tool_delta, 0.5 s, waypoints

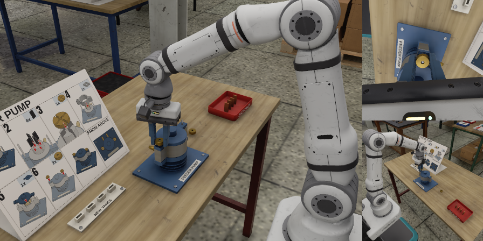R -57 589 801, 0 100 0, -97 0 24, 25. Camera 725, 0 55 84, 100 0 0

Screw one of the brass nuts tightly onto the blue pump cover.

R500499499500500631475
